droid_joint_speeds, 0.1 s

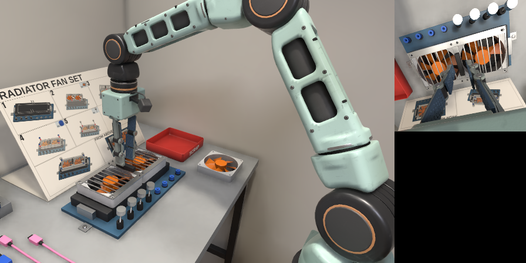R joints 15 34 22 84 -13 65 -1, 579 -4 111, 0 0 -100, -17 99 0, 30. Torso joints 235. Base. Camera 54 441 505, 51 -75 -42, -80 -59 9

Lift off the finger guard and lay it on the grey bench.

[0.00, 0.00, 0.00, 0.00, 0.00, 0.00, 0.00, 0.79, 0.000, 0.000, 0.000, 0.00]
